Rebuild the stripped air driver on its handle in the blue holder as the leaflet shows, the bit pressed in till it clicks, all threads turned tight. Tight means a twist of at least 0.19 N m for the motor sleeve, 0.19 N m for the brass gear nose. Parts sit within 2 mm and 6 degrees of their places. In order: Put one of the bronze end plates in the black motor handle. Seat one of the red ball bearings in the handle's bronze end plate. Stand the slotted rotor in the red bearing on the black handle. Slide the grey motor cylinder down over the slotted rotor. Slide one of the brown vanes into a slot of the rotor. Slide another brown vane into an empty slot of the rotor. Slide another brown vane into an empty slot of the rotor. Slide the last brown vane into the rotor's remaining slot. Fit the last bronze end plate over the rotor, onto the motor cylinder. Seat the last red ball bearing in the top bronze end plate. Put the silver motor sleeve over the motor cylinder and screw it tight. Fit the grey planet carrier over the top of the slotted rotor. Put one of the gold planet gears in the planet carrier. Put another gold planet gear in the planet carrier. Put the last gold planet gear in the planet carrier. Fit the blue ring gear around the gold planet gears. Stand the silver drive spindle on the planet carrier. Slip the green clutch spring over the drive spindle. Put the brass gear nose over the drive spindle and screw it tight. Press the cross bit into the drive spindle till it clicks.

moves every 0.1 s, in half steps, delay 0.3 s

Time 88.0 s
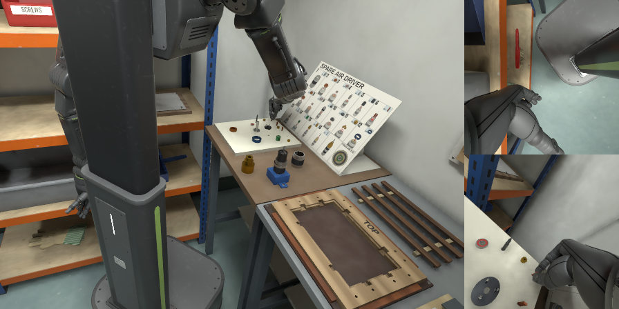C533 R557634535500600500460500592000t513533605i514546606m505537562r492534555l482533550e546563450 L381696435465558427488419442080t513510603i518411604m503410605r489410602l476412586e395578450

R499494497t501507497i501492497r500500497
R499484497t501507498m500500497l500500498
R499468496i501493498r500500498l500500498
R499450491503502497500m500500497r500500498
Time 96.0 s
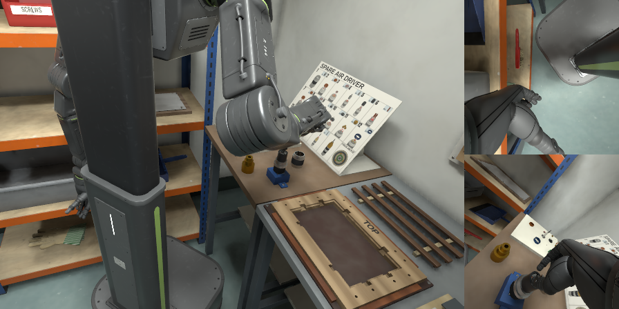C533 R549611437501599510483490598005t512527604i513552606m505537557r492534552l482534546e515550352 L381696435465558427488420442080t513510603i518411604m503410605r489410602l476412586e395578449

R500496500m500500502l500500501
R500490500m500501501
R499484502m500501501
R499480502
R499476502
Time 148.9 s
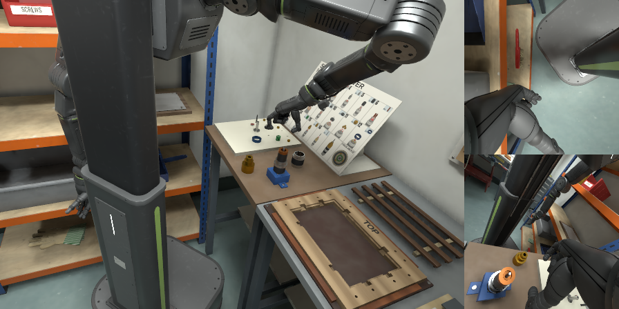C533 R549603447499600499402500522034t514508594i513573597m505536562r491534555l482533550e580517387 L381696435465558427488419442080t513510603i518411604m503410605r489410602l476412586e395578450

R473524626503500499500i501497500
R473530624i500498500
R474534622t500502500
R474538622t500501499i500498499
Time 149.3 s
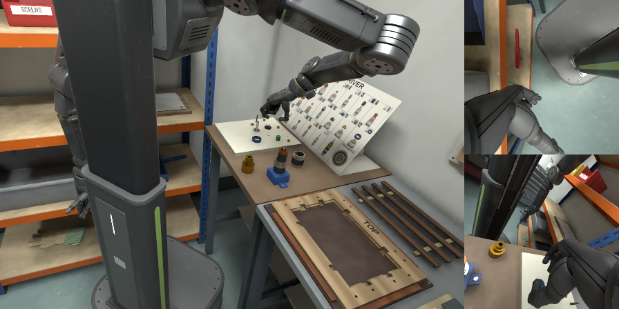C533 R545605470499600499402499522018t514518591i514561591m505536562r491534555l482533550e582528404 L381696435465558427488419442080t513510603i518411604m503410605r489410602l476412586e395578449

R475542620t501504499i501495499m500500498r500500498l500500499
R475550618t500500499i500499500m501500500r501500500l501500500
R476556614t500500501i499501501m500500501r500500501e441540613
R478562604t500499501i499503501r500500501l500500501
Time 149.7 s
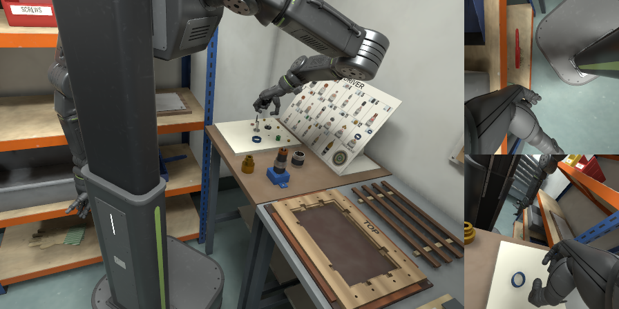C533 R541611491499600499402499521016t514519591i514559591m505536562r491534555l482533550e579537423 L381696435465558427488419442080t513510603i518411604m503410605r489410602l476412586e395578449

R480566590
R484568570
R488566551
R493558529
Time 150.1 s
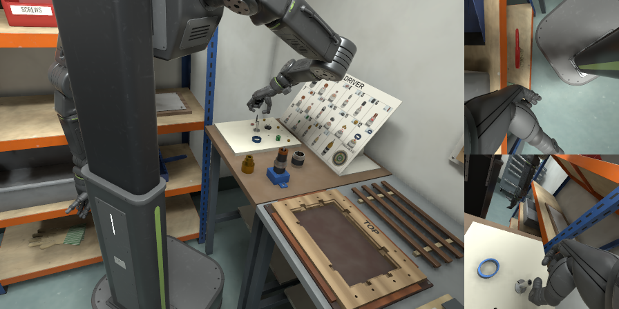C533 R538619508499600499402499521014t514520590i514558592m505536562r492534555l483533550e569545443 L381696435465558427488419442080t513510603i518411604m503410605r489410602l476412586e395578449

R496548513
R499530504
R500516500
hold
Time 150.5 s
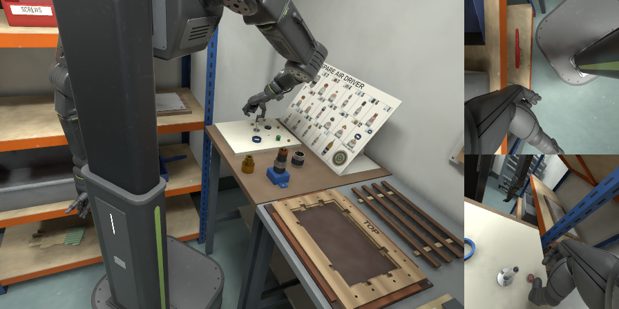C533 R535631521499600499402499521015t514520591i514559592m505536563r492534556l482533550e556551455 L381696435465558427488419442080t513510603i518411604m503410605r489410602l476412586e395578450

hold
hold
hold
hold
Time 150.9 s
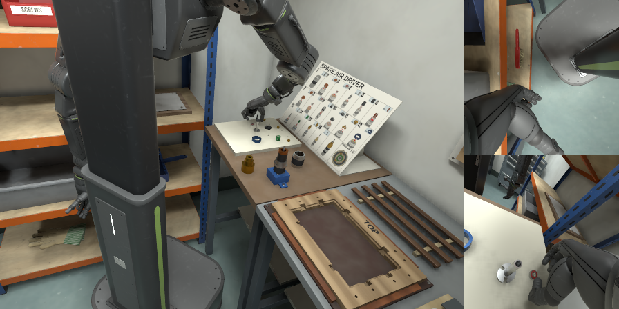C533 R535635522499600500402499522015t514520591i514559592m505536563r492534556l482533550e553553458 L381696435465558427488419442080t513510603i518411604m503410605r489410602l476412586e395578450

R501498496
hold
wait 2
R501500498
hold
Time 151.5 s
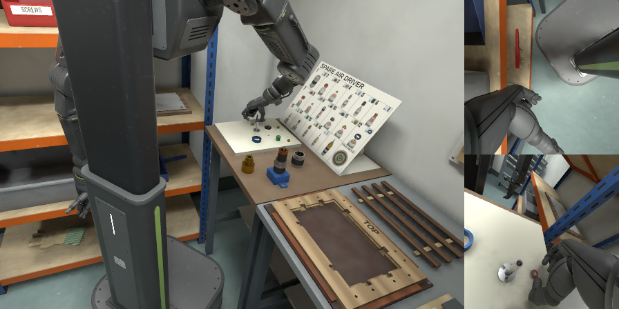C533 R535635522500600500402500522015t514520591i514559592m505536563r492534556l482533550e553553457 L381696435465558427488419442080t513510603i518411604m503410605r489410602l476412586e395578450

hold
R499508496
R499516496
R499522496
R499518497
R499512497
hold
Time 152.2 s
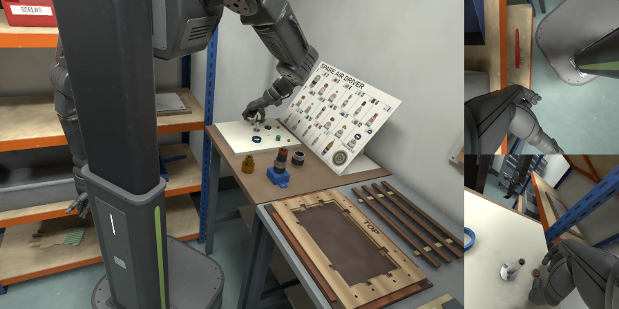C533 R535636521500600500402500522015t514520591i514559592m505536563r492534556l482533550e552553457 L381696435465558427488419442080t513510603i518411604m503410605r489410602l476412586e395578450

hold
hold
Rt500503500i500497500
Rt501505500i501495500
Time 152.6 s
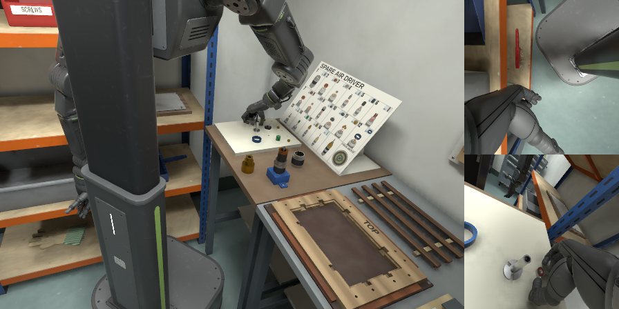C533 R535639521500600500402500522015t514520591i514559592m505536563r492534556l482533550e550554459 L381696435465558427488419442080t513510603i518411604m503410605r489410602l476412586e395578450

Ri501495500
Ri500495500
Ri500495500
Rt500501500i501495500
Rt500502500i501494500
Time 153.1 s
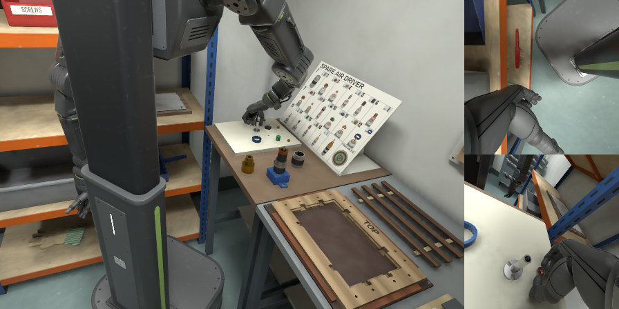C533 R535639521500600500402500522009t515524591i515555592m505536563r492534556l482533550e550554459 L381696435465558427488419442080t513510603i518411604m503410605r489410602l476412586e395578450

Rt500503500i501494500
Rt500500499i500498499
Rt500503498i500497497m500500498r500500498l500500498
Rt500505497i500496496m500500497l501500498
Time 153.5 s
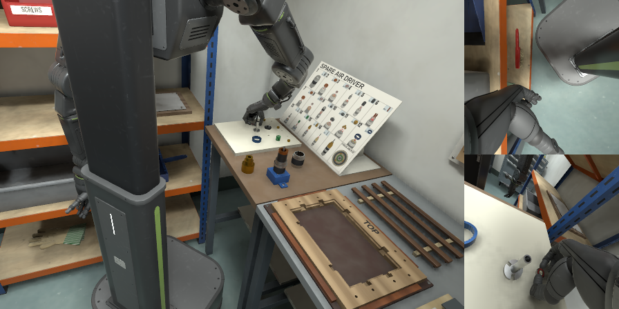C533 R535639521500600500402500522005t515525591i515550592m505536562r492534556l482533550e550554459 L381696435465558427488419442080t513510603i518411604m503410605r489410602l476412586e395578450

Rr500500497
Rt501506498i501495498m500500497l501500498
Rt501505498r500500498
Rt501504498i501497499m500500497r500500498l500500498
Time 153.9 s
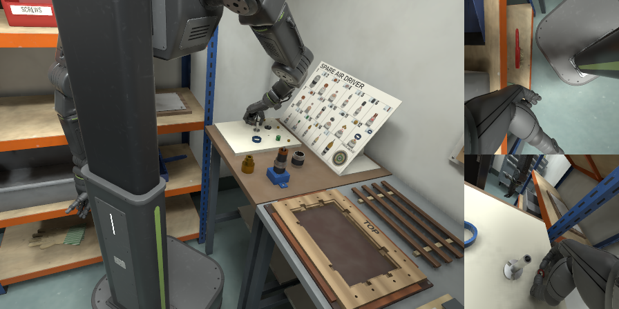C533 R535639521500600500402500522005t515525591i515549592m505536561r492534554l482533549e550554459 L381696435465558427488419442080t513510603i518411604m503410605r489410602l476412586e395578450

Rt500503499
Ri500497499m500501499r500501499l500501499
R500494500e499492504 L500496500e501496503
R500480500e499478504 L500482500e501482503
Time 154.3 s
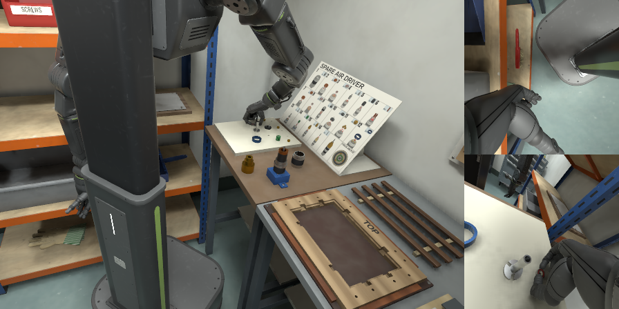C533 R535639521500600500402500522005t515525591i515549592m505536558r492534552l483533547e550554459 L381696435465558427488419442080t513510603i518411604m503410605r489410602l476412586e395578450

R500462500e499462502 L500464500e501464503
R499450497e500450500 L499450497e500450500
R499448497e497448501 L499448497e503448503
R499458497e497458501 L501460498e503460503
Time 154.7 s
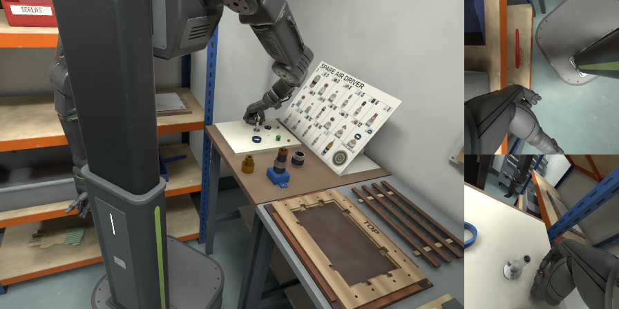C533 R535638521500600500402500522005t514525591i515549592m505537556r492534551l482534546e550553459 L381695435465558427488419442080t513510603i518411604m503410605r489410602l476412586e395577450

Rt501504499m500500501 Le503478503
hold
L499498497
hold
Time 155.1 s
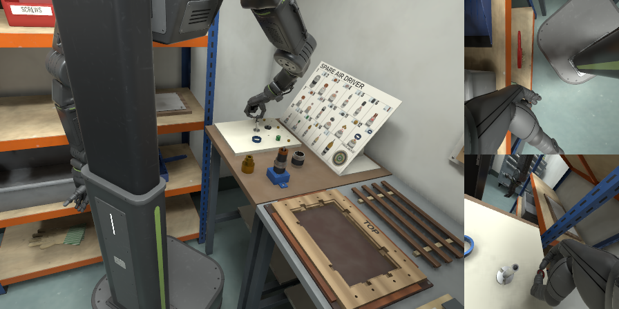C533 R535631521500600500402500522005t514525591i515549592m505537556r492534551l482534546e549545459 L381688435465558427488419442080t513510603i518411604m503410605r489410602l476412586e395569450

hold
hold
R499488496
R500478494498500499500
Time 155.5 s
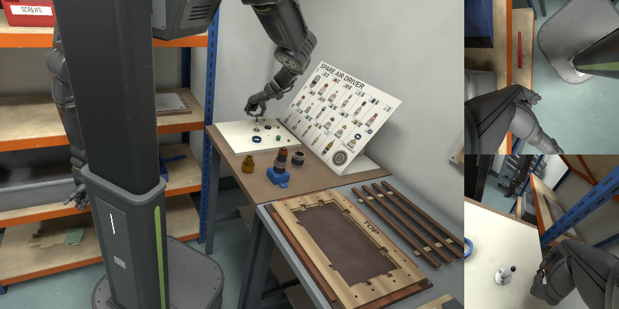C533 R535629521500600500402500522004t515526591i515549592m505537557r492534551l482534546e549544459 L381686435465558427488419442080t513510603i518411604m503410605r489410602l476412586e395568450

R504462482
R506450468
R509442444496500501500
R514440423
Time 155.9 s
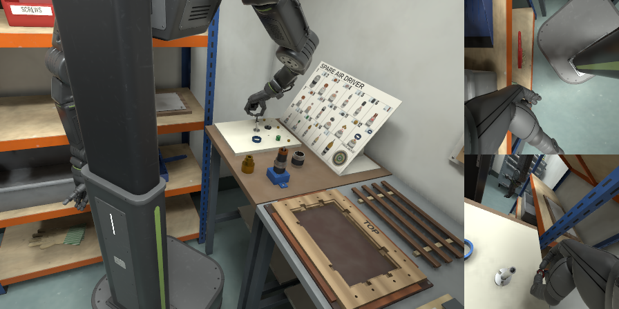C533 R535628521500600500402500522004t515526591i515549592m505537557r492534551l482534546e551544458 L381686435465558427488419442080t513510603i518411604m503410605r489410602l476412586e395568450

R519442401493498502500t500505498i501495498m500500499
R521444387493498502500r500501499l500500499e576454400
R522452377493500502500t500506497m500500498r500501498
R522456371493500502500i501494497m500500498l500500498
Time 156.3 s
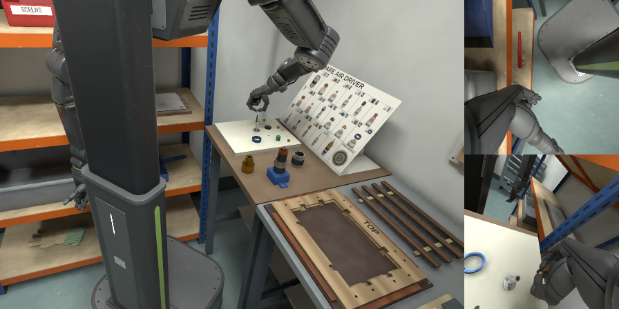C533 R536620516501600499402501522004t515526591i515549592m505537557r492534551l482534546e563540448 L381686435465558427488419442080t513510603i518411604m503410605r489410602l476412586e395568450

R523464369493500502500t501506497m500500498r499501498
R523468367m500501498l500501499
R523474367493500502500r500501498l500501499
R524476365
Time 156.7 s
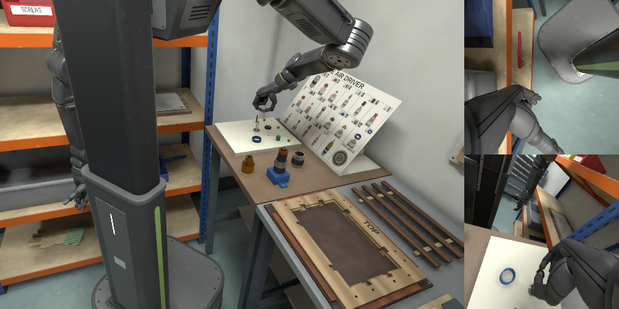C533 R541610494501600495402502522004t515526591i515549593m505537555r492535549l482534545e575532430 L381686435465558427488419442080t513510603i518411604m503410605r489410602l476412586e395568450

R524482365495500503500
R525486367495500503500
R524492371
R522498377496498501500
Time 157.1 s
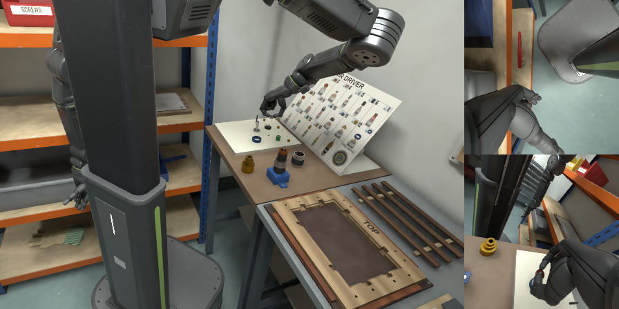C533 R545605472500600493402502522005t515526591i515549593m505538553r492536547l482535543e580524411 L381686435465558427488419442080t513510603i518411604m503410605r489410602l476412586e395568450

R520506391
R516514409
R511522438497500501500
R505528464t500504498i501495498
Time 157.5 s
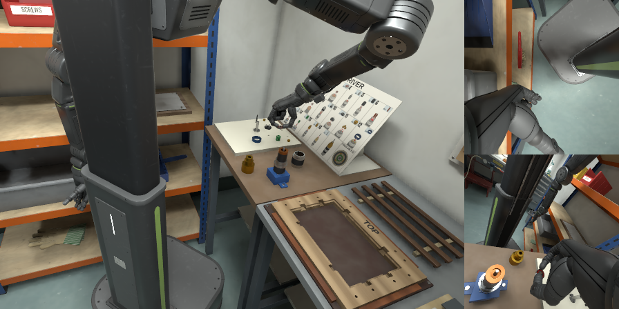C533 R548604453499600491402501522005t515526591i515549593m505538553r492536547l482535543e580515394 L381686435465558427488419442080t513510603i518411604m503410605r489410602l476412586e395568450

R501522484t500503498i501496498m500499501r500499502l500500501
Rm500499502l500499502
Rm500499503r500499503
Ri500497498l501499502
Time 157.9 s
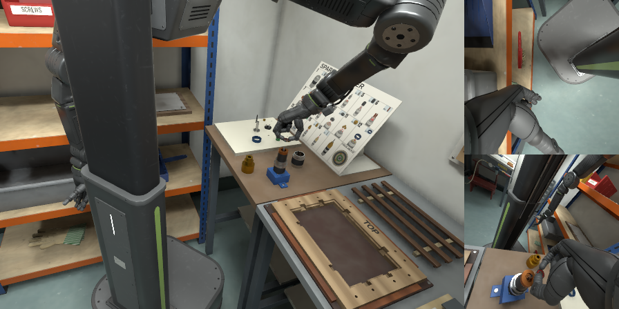C533 R551607438499600490402501521005t515526591i515549593m505538553r492536547l482535543e579511389 L381686435465558427488419442080t513510603i518411604m503410605r489410602l476412586e395568450

hold
hold
hold
hold
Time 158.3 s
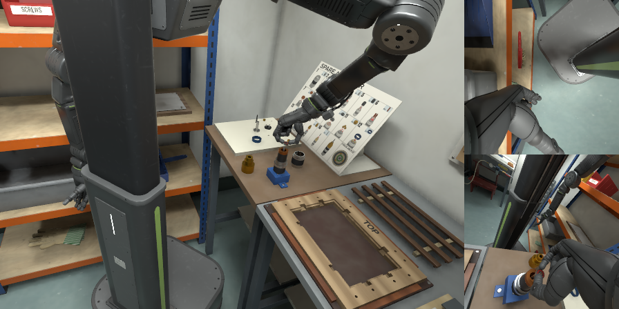C533 R551609437499599490402501521004t515525591i515548592m505537556r492535550l482534545e579512389 L381686435465558427488419442080t513510603i518411604m503410605r489410602l476412586e395568450

R499500504
hold
hold
R497498501
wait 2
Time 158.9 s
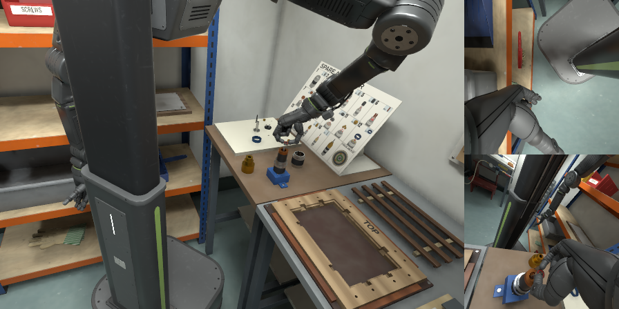C533 R551609437499599490402501521004t515526591i515549592m505537556r492535550l482534546e579512389 L381686435465558427488419442080t513510603i518411604m503410605r489410602l476412586e395568450

hold
R498502499497500501500
R496506499496500505500
R494508498496500507500
R494510498496500507500
R496508499
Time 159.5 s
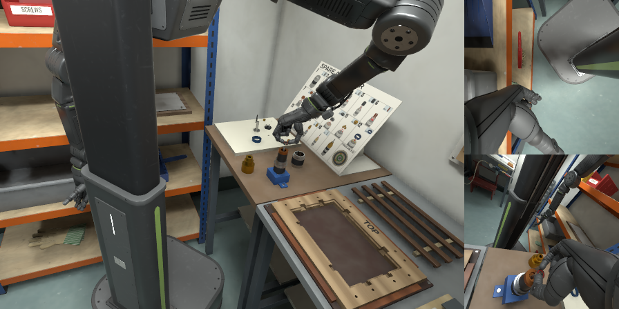C533 R551609437498599489402501521004t515526591i515549592m505537556r492535550l482534546e579512389 L381686435465558427488419442080t513510603i518411604m503410605r489410602l476412586e395568450

R498506499
R500506500
R498506499
R497506501
